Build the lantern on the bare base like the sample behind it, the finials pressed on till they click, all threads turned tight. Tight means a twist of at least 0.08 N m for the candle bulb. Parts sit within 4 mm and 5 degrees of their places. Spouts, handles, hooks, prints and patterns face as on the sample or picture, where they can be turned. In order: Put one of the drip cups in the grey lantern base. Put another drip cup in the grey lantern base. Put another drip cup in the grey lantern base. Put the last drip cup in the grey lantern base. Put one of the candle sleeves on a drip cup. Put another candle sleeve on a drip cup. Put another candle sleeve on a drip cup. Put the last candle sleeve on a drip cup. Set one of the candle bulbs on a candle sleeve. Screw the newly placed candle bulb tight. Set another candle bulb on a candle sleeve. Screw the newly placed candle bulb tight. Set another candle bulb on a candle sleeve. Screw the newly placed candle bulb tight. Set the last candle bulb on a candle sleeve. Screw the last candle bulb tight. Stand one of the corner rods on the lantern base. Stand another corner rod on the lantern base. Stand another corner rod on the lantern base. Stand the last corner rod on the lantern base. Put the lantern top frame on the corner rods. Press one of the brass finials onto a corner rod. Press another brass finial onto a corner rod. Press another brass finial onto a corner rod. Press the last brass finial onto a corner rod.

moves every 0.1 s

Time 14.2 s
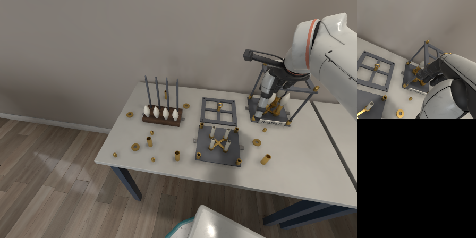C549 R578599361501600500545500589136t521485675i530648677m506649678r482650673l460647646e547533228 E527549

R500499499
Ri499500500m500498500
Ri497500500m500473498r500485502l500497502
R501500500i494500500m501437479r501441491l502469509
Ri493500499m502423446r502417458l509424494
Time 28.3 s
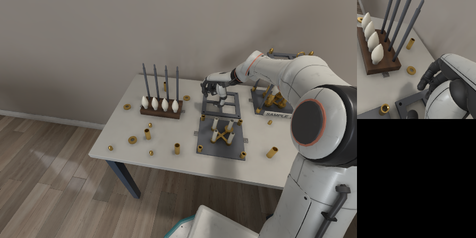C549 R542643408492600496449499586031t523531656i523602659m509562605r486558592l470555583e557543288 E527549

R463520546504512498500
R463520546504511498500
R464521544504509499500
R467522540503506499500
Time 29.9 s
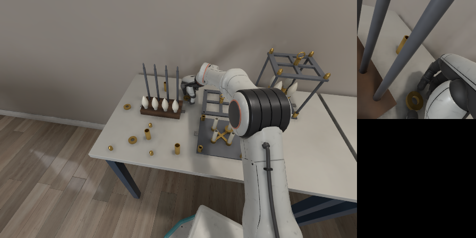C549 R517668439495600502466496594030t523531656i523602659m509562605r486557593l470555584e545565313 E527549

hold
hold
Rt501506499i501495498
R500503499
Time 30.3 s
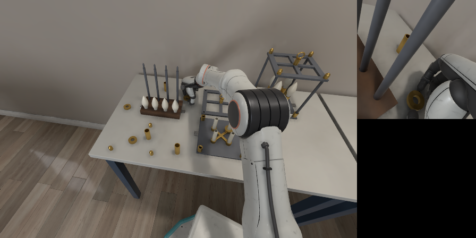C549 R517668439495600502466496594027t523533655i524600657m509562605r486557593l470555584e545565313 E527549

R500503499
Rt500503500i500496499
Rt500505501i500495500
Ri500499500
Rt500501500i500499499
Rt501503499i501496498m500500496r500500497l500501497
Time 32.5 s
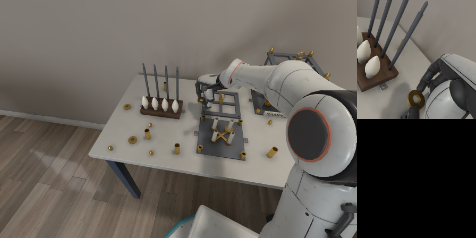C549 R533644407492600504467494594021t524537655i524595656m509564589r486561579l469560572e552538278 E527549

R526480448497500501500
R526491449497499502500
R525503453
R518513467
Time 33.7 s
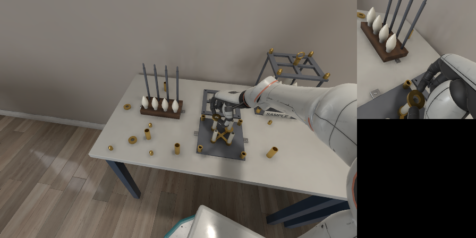C549 R548644378489599498466498594021t524537655i524595656m509564589r486561579l469560572e554533260 E527549

R502505499
R501507498
R500509499
R500514499
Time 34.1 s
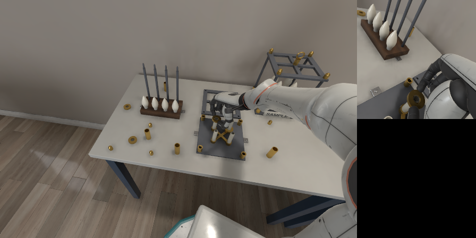C549 R548648378489599498466498594021t524537655i524595656m509564589r486561579l469560572e554533262 E527549

R500520499
R501524499
R500524499
R500521499
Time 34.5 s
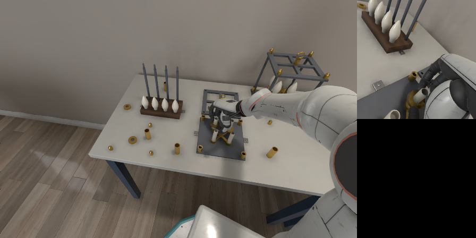C549 R548658378489599498466498594021t524537655i524595656m509564589r486561579l469560572e556535268 E527549

R500517499
R501510498
hold
hold
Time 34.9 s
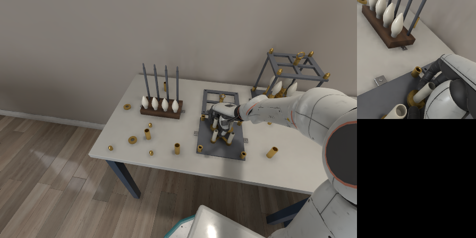C549 R548663378489599498466498594021t524538655i524595656m509564589r486561579l469560572e556536271 E527549

hold
R500499499t501506498i501495499
R500496499t500502499i500498499
R500484499t500499500i500501500
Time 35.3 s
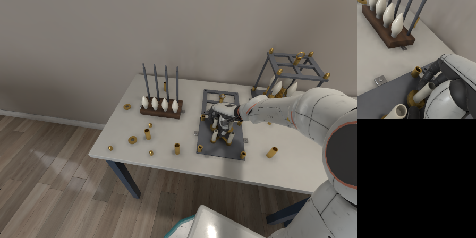C549 R548663378489599498466498594021t524538655i524595657m509564589r486561579l469560572e556535270 E527549

R500471499t500498500
R500461499t500496500i500503500m500499502r500499501l500499501
R499460499t499494502i499507502m500499507r500500505l501498505
R490465499m500497510r500498505l500498504
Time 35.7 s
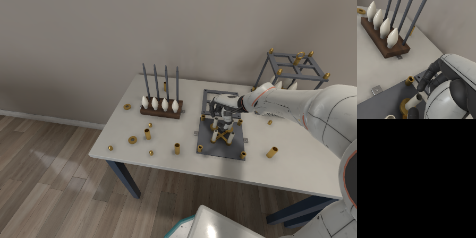C549 R548648378489599499466497594026t523534655i524599657m509563592r486560581l469559574e554533262 E527549

R477476497m500498511r500497509l501498507
R460481496500498500500m500500508r499499506l500500505
R447482494500495499500m500501505r499500505l500501504
R439485492500491499500r500500503l500500502
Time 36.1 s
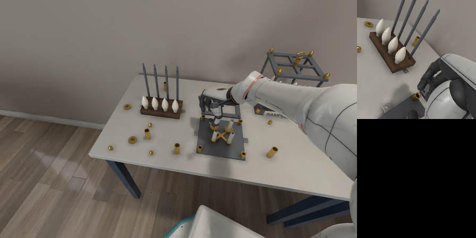C549 R532639377490599498463498593030t523531656i523602658m509562604r485558590l469558581e551532255 E527549

R438489492501489500500r500500503l501500502
R438494490501487500500m500500501
R437498489501485500500r500499502l501499501
R437503488501484501500l500499501
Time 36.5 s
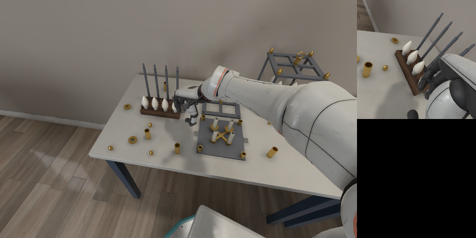C549 R505636373493600498446498584030t523531656i523602658m509562605r486558593l469557583e549532256 E527549

R438508487500484501500
R440512487501484501500l501499501
R439516487501484501500
R441520489501485501500l501499501
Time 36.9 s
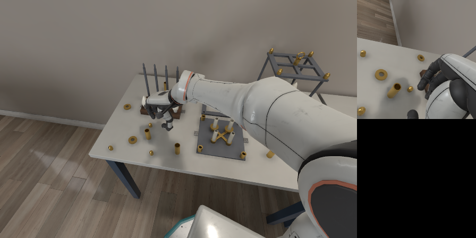C549 R478641368495600497428499569030t523531656i523602658m509562605r486557594l470556584e544534264 E527549

R442524491501486501500
R447527494501488502500
R452529496501490502500
R467529498501493502500
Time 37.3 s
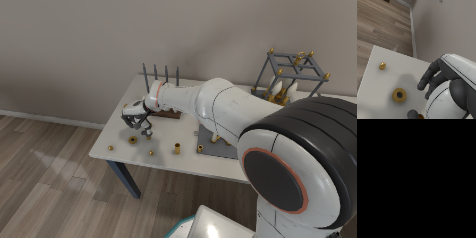C549 R457651365496600497417499556030t523531656i523602658m509562605r486557594l470555584e533539275 E527549

R482525499501495502500
R494515500
hold
hold
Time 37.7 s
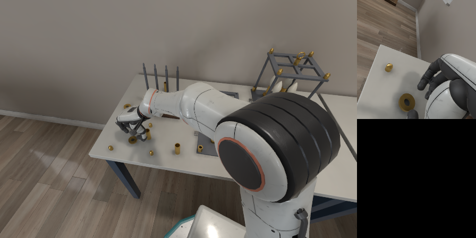C549 R450660365496600497414498550030t523531656i523603658m509562605r486557594l470555584e530542280 E527549

R501499500
hold
hold
hold
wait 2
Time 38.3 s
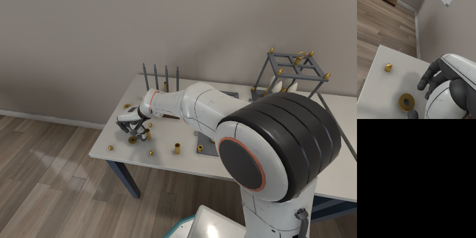C549 R450660365495600497414497550030t523531656i523603658m509562605r486557594l470555584e530542280 E527549

R498508497
R495518494501500500500
R496522495
R500519498
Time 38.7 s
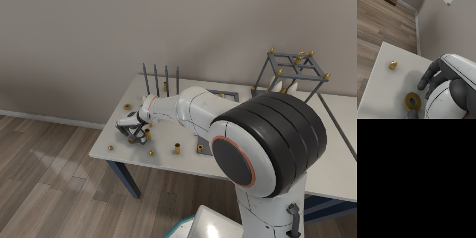C549 R448666364495600498414497550030t523531656i523603658m509562605r486557594l470555584e528543282 E527549

R501511499
hold
hold
R500503499t501502499i501497498
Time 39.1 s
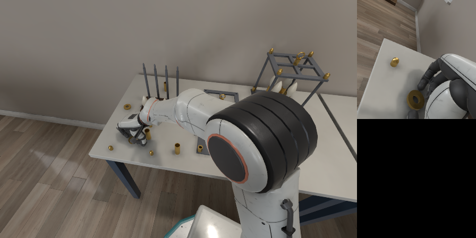C549 R448668364495600498414497551030t523531656i523603658m509562605r486557594l470555584e527544283 E527549

Rt501505499i501495498
R500503499
Rt501505501i500495500
Rt501505501i500495500
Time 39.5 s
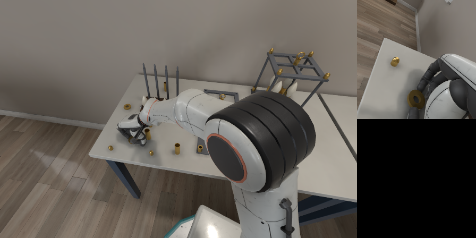C549 R448669364495600498414497550022t523536654i524597656m509562605r486557594l470555584e527544283 E527549

Ri500495500
Rt501500500i500499500
Rt500503499i500497498m500500497r500501497l500501498
Rt500505498i501494497m500499495r500500496l501500496
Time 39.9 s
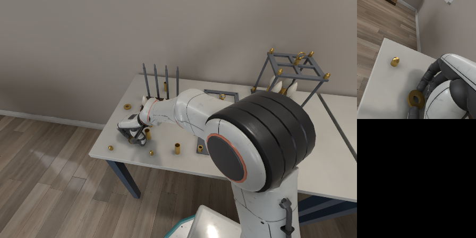C549 R448669364495600498414497550021t524537654i524595656m509562604r486557592l470556583e527544283 E527549

R501501499500500501500t500506499r500500496l501501496
Rt501507499i501493498m500500495r500500496l501501496
Rm500500495r500500496l501501496
R500500499r500501496
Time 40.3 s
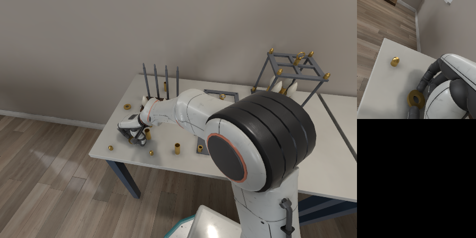C549 R448669364495600498414497550019t524537654i524594656m509562597r486557587l470557578e527544283 E527549

R500494499m500500496r500501496l500501497
R501485499500501500500m500500496r500501496l500501497
R504471500500506500500
R509461501500511500500t500507498m500501496r500501497l500501497
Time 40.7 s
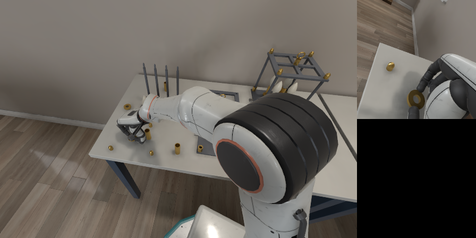C549 R449661364495600498417497556019t524537654i524594656m509562593r486558583l470558575e529542280 E527549

R519456503500515501500
R529456505500519500500r499502498
R536461507500522500500t501507498m500501498l500501499
R539468508499523500500
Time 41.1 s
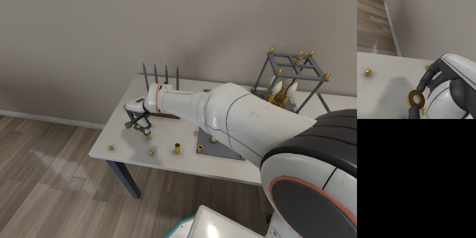C549 R462644366492600500437495577020t524538654i524594656m509563589r486559580l469559572e538535267 E527549

R542475508499523499500m500501499r500502499
R541479506500523499500
R542481505500524499500
R543482505500524499500
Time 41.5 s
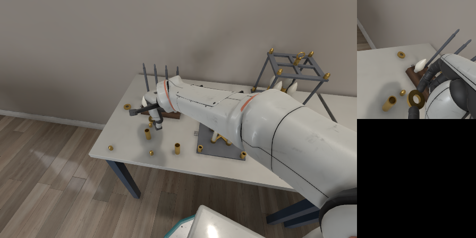C549 R479635369491600502467495594020t524538654i524594656m509564589r486561580l469560572e545532256 E527549

R545483503500526499500
R550484501500530499500
R555486499500533499500
R559490496499535498500
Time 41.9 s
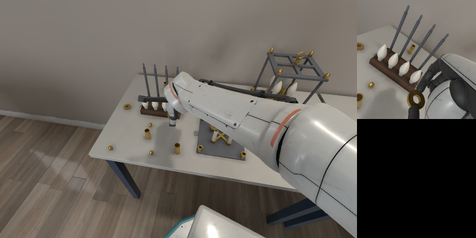C549 R500629369491599505513496599020t524538654i524594656m509564589r486561580l469560572e550531246 E527549

R561495492499536498500
R562501490500536499500
R561507488500535499500
R561511487500534498500
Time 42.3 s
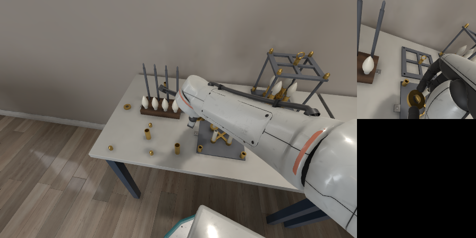C549 R523629366492599509555497583020t524538654i524594656m509564589r486561580l469560572e552531241 E527549

R560513487499532498500
R559515487499529498500
R558518486499526498500
R554519487500523498500
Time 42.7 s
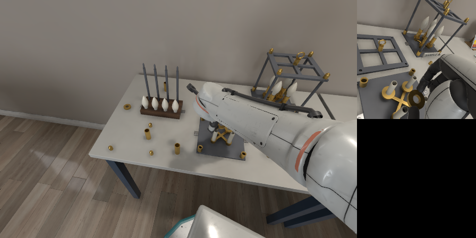C549 R551637360497599511587497548020t524538654i524594656m509564589r486561580l469560572e552531241 E527549

R545518489500518498500
R532517491499512498500
R519511495499506499500
R508505498500503499500
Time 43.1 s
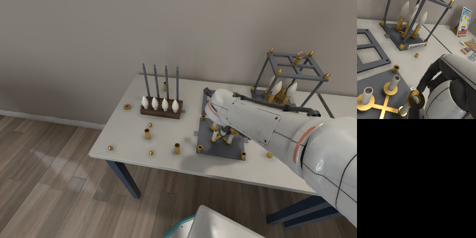C549 R563643357499599511594497535020t524538654i524594656m509564589r486561580l469560572e551531244 E527549

hold
hold
hold
R500502499
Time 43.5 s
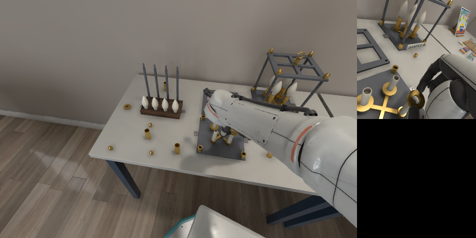C549 R563643357500599511594496534020t524538654i524594656m509564589r486561580l469560572e551531244 E527549

R499504499499499500500
R500505499
R501506499500500501500
R501507499
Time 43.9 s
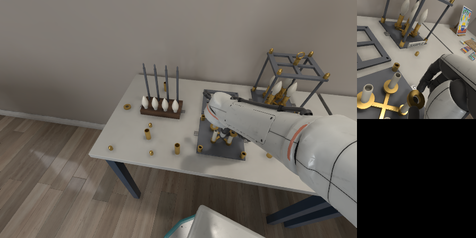C549 R563646357499599511594497534020t524538654i524594656m509564589r486561580l469560572e551531246 E527549

R500509499
R500515499
R501521499
R501524499
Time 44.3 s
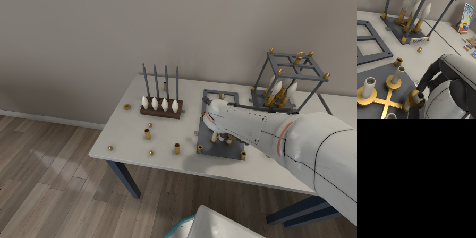C549 R563652357499599510594498534020t524538654i524594656m509564589r486561580l469560572e550532250 E527549

R501523499
R501521499
R500518499
R500510499
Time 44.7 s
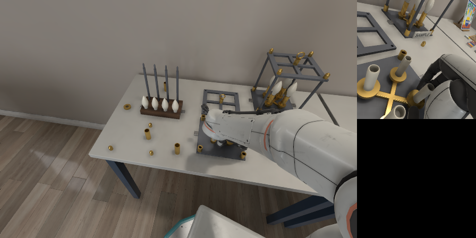C549 R563663356499599510594498534020t524538654i524594656m509564589r486561580l469560572e549532256 E527549

hold
R501499499
hold
Rt500506498i501495499
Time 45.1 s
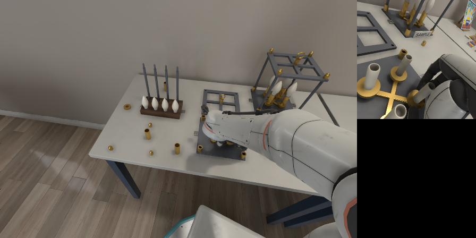C549 R563663357499599511594498534020t524538654i524594656m509564589r486561580l469560572e549532257 E527549

Rt500502500i500498500
R500496499t500499500i500501500
R500485499t500498500
R500472500i500502499
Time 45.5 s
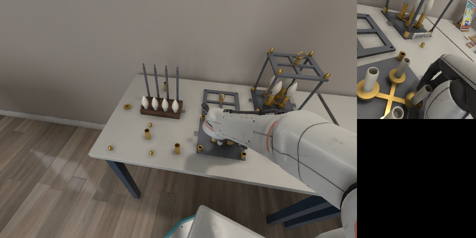C549 R563658356499599511594497534022t524536654i524595656m509564589r486561580l469560572e549532255 E527549

R500463500t499495500i499505500m500499504r500499502l500499502
R499461500t499495502i499506502m500499508r500498506l501496504
R492469502m500499508r500498505l500498506
R481479506m500500509r500498509l502497506
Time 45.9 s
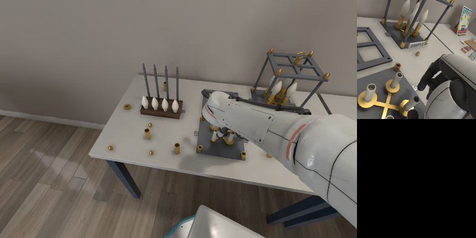C549 R560644357499599511594497534030t523531656i523601658m509563597r486559585l469557577e550531246 E527549

R466485511m500500508l501499507
R454486515m500499507r500499507l501499506
R447487518r500500503l500500503
R443487520r500500502l500500502
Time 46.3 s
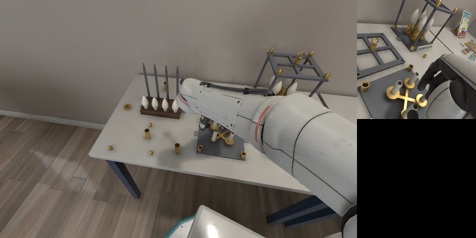C549 R543638363500599511594497534029t523531656i523602658m509562605r486557593l470555584e548532253 E527549

R441488520
R442489520
R442490520500496501500
R442491521500493501500
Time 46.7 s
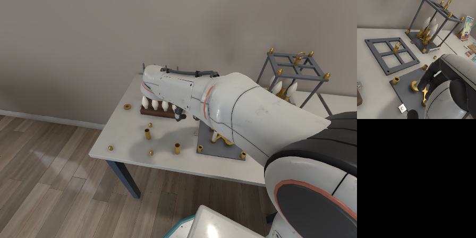C549 R514633373500599511593496537029t523531656i523602658m509562605r486557593l469555585e538535266 E527549

R442492522499489501500
R442494523499485501500
R443496524500483501500
R444498526500482501500
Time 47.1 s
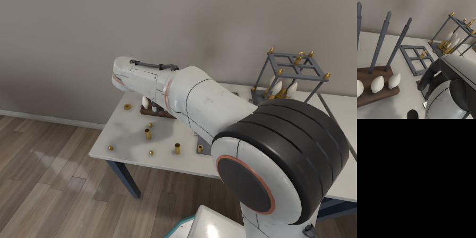C549 R489630384499600508583496556029t523531656i523602658m509562605r486557593l469555585e528540275 E527549

R445502528500480501500
R446506529500479501500
R447509531500478500500
R447511532501478500500
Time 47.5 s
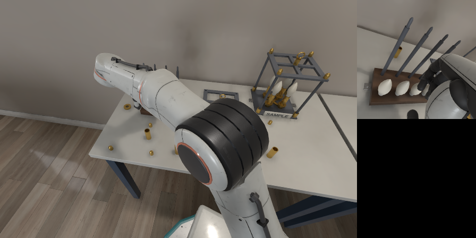C549 R465633396499600505562497579029t523531656i523602658m509562605r486557593l469555585e517549285 E527549

R449514533501479501500
R449517533501479501500
R451522533501480501500
R453528531501481501500
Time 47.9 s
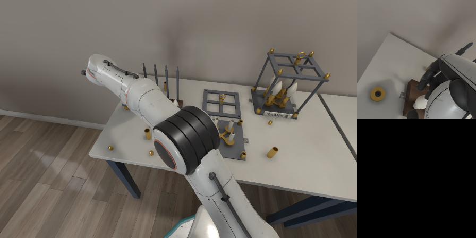C549 R444641410498600503536497593029t523531656i523602658m509562605r486557593l469555585e507563296 E527549

R460535527502484502500
R468540522502486502500
R482537513502490502500
R492531507502494502500
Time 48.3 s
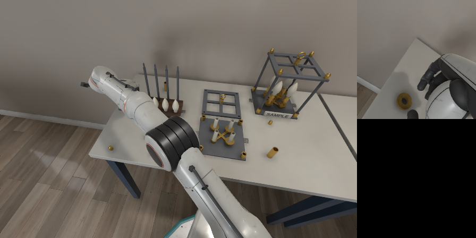C549 R432657417498600503519497598029t523531656i523602658m509562605r486557594l469555585e500579304 E527549

R498517502
R501506500501499501500
hold
hold
